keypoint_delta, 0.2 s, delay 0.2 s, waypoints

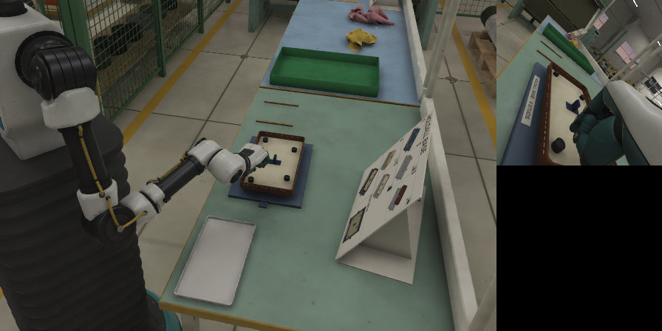R 39 813 1113, 27 88 40, 35 -47 81, 0, tips 21 44 80, 18 47 124, 6 43 75, -10 40 66, -22 38 60. Base. Camera 1687, 2 58 81, 100 -3 0

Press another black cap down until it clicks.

R491508488500500502500500502t500500500i499500500m500500501r500500501l500500500 B501500500
